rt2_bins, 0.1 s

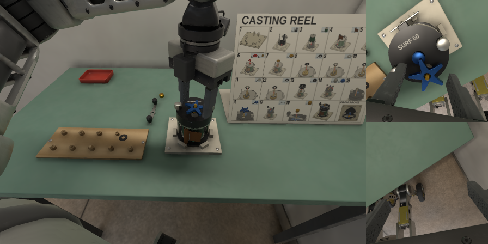R 400 -357 1075, 0 0 -100, 0 -100 0, 110. L 371 103 991, 0 0 -100, -43 -90 0, 58. Base. Head 22 45. Camera 115 30 1204, 65 26 -71, 37 -93 0

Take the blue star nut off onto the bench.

0 128 128 128 128 128 128 0 128 128 128 128 128 127 214 128 128 128 128 128
